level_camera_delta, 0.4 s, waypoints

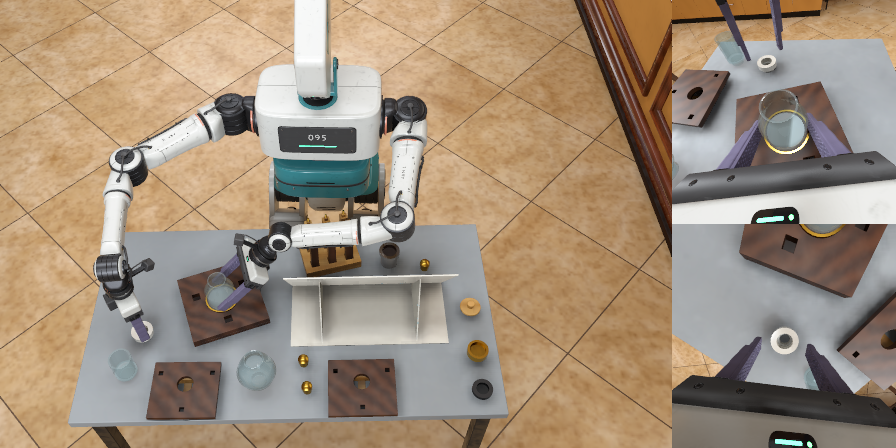R -557 1592 923, 0 100 0, 51 0 -86, 82. L -348 1595 1016, -68 71 -20, -27 0 96, 79. Base. Camera 1655, -2 79 62, 100 2 0

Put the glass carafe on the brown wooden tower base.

R500500500 L500503501500500500517
